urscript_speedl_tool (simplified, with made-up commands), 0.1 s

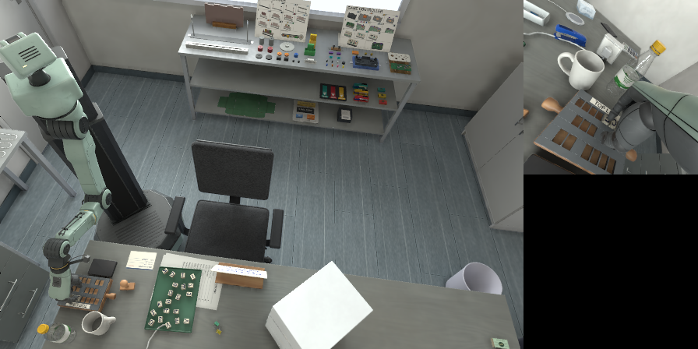R -712 1429 317, 1 100 9, -15 10 -98, 14, tips 19 33 149, 20 80 150, 8 51 88, -13 49 79. Base. Camera 1500, 4 84 55, 100 -5 0

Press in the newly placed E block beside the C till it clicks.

speedl(in_tool([-0.001, -0.006, 0.025, 0.11, 0.01, 0.00]), a=5)
rq_move(225)
set_thumb([0.000, 0.000, 0.000])
set_index([0.000, 0.000, 0.000])
set_middle([0.002, 0.002, 0.010])
set_ring([0.000, 0.000, 0.000])
set_base([0.000, 0.000, 0.00])
